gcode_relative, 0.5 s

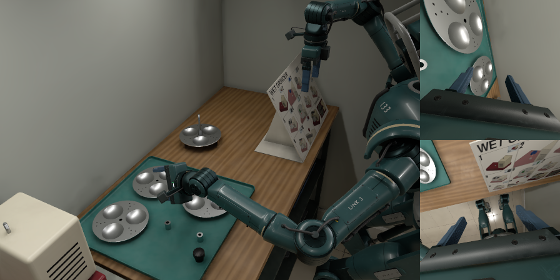R 352 -16 326, 0 0 -100, 0 -100 0, 110. L 668 415 116, 86 -18 -47, 37 -40 84, 72. Base. Camera 113 1049 809, 42 -72 -55, -88 -48 -5

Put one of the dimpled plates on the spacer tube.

T2 G91 G1 X-12.6 Y105.6 Z-15.6 A-15.2 B-0.2 C10.0 S71.9
